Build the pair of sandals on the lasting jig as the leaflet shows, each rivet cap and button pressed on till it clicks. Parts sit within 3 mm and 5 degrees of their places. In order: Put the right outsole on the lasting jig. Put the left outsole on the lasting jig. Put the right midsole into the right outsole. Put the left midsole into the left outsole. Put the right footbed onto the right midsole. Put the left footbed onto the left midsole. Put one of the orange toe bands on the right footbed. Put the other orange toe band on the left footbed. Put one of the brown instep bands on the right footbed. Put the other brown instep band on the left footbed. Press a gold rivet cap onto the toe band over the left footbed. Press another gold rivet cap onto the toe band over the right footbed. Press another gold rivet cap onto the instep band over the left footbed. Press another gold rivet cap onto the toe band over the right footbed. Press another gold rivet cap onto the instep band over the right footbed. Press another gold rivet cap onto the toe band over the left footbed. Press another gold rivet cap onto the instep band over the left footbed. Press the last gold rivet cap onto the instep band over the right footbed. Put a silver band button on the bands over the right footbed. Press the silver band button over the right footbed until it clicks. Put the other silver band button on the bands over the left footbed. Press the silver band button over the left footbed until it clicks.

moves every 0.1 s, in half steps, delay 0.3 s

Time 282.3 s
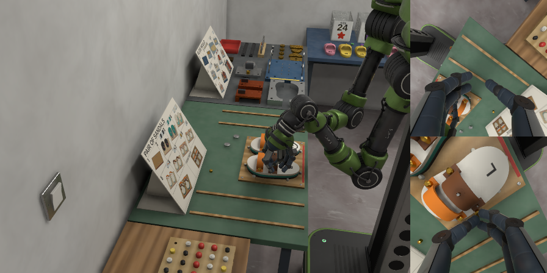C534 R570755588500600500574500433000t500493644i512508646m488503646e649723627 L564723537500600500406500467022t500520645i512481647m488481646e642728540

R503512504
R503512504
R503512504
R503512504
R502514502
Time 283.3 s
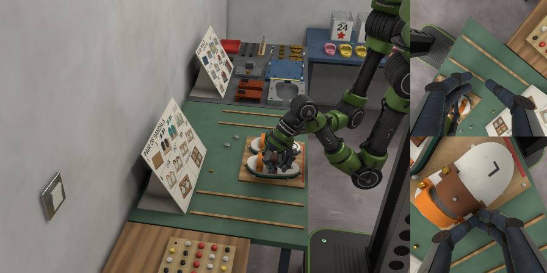C534 R570761589500600500574500433000t500493644i512508646m488503646e651723628 L564723537500600500406500467022t500520645i512481647m488481646e642728540

R502512502
R502512502
R502514502
R502514502
R502514502t500503499
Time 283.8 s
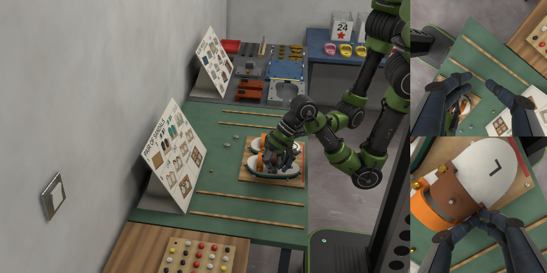C534 R570763589500600500574500433000t500493644i512508646m488503646e651724628 L564723537500600500406500467022t500520645i512481647m488481646e642728540

R502512502t500504499i500496499m500498499
Ri500495499
Rt500505498i500494499m500497499
Rt500506497i500494498m500496498
Rt500507497i500493498
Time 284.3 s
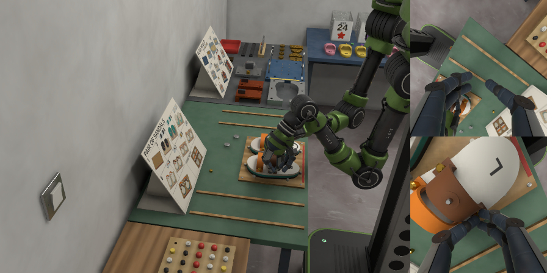C534 R570765589500600500574500433000t500493644i512508646m488503645e651724628 L564723537500600500406500467022t500520645i512481647m488481646e642728540

Rt500508497m500496498
R502506502t500506498i500494498m500498499
R502504500t500498499i500501499m500506500
R502500498t500489501i500508500m500514501
R503498495t500486502i500511501m500514502
R501492494t500486502i500512502m500513502
R501482496i500507501
R502474498t500498500i500503500
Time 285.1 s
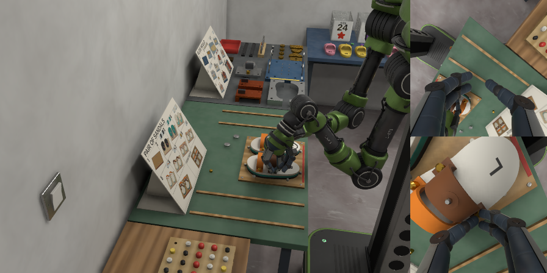C534 R570765589500600500574500433004t500489644i512511645m488509645e651724628 L564723537500600500406500467022t500520645i512481647m488481646e641728540

R502468498
R502464500i500499500
R502460500
R503452504
R506440511500504500500
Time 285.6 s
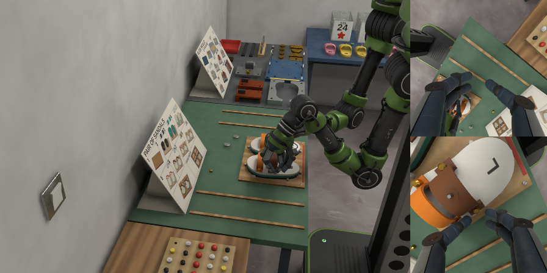C534 R570761588500600500574500433023t500479645i512520646m488519647e650723627 L564723537500600500406500467022t500520645i512481647m488481646e642728540

R510434535500508500500
R518432568502514500500
R524444603502518500500 L492506514
R529460631502522500500 L475518533
R534476646500524500500 L453536557
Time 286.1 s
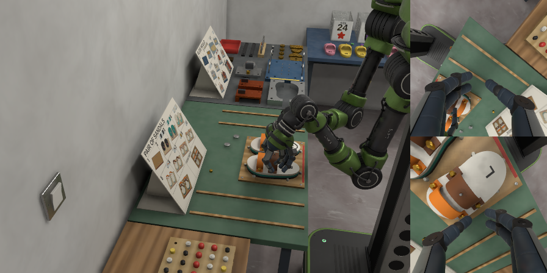C534 R571749592500600500572500431022t500480645i512519647m488519647e649723628 L564723537500600500406500467022t500520645i512481647m488481646e642728540

R536488654500524500500 L435552579
R536496658502524500500 L421564595
R536500658502524500500 L413570605500502500500
R536502658502526500500 L408572610
R536504656502526500500 L406574612
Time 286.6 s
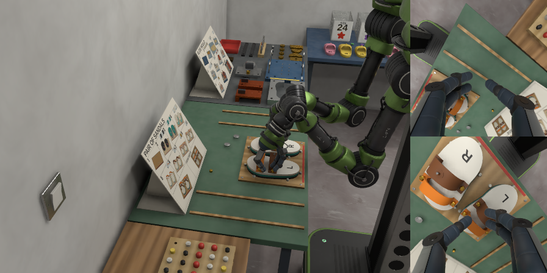C534 R577744620500600500560500420022t500480645i512519647m488519647e658727639 L555730548500600500406500467022t500520645i512481647m488481646e638728542

R534506656502526500500 L406574612
R534508656502524500500 L406576612502500502500
R534508656502524500500 L404576612
R536510658502524500500 L404576612
R534510656502526500500 L404574611
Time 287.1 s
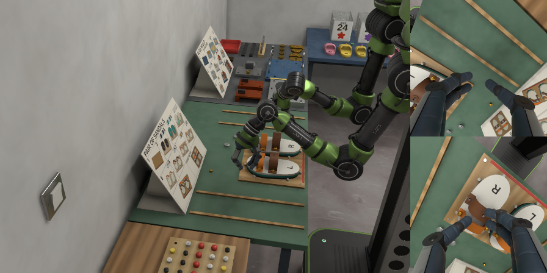C534 R584745651500600500546500411022t500480645i512519647m488519647e668729646 L536745570501600499405501467022t500520645i512481647m488481646e627724550

R534510656502526500500 L406574610
R534510656502526500500 L411570605
R534510658502524500500 L419562596
R534510656502524502500 L433552579
R534510656502524502500 L448540562
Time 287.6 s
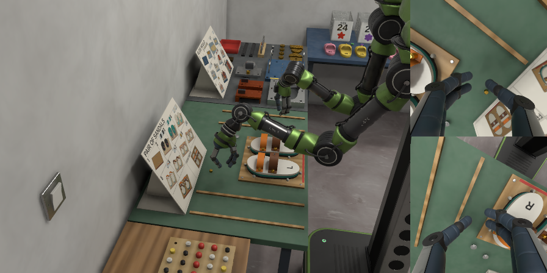C534 R590747679500600499531499405022t500480645i512519647m488519647e672729648 L519759590501600500405501467022t500520645i512481647m488481646e614718558

R534510646502524500500 L465526541
R530508633504522499500 L480514522
R524506612504518499500
R519504586504514499500
R512502559502510500500
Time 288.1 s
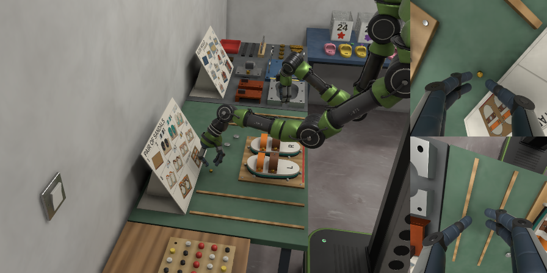C534 R597749709500600499515499401022t500480645i512519647m488519647e669729652 L508768604501600500405501467022t500520645i512481647m488481646e601706569

R508500533
hold
R503500504
hold
hold
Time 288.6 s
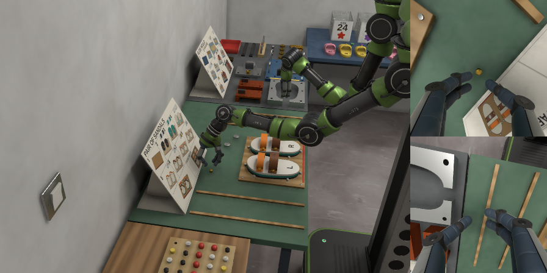C534 R601750724501600500507500400022t500480645i512519647m488519647e665728657 L507769605500600500405500467022t500520645i512481647m488481646e599704570

hold
R502498498
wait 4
R501498496 L501498496
hold
hold
R501498496 L501498496
hold
hold
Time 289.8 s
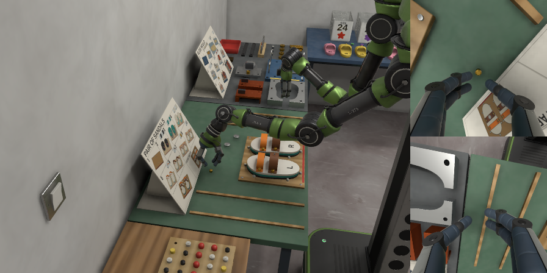C534 R601750724501600500507500400022t500480645i512519647m488519647e665728657 L507769605500600500405500467022t500520645i512481647m488481646e599704570

hold
L504512499
L506526499
L506534499
L504530499
L502520500
hold
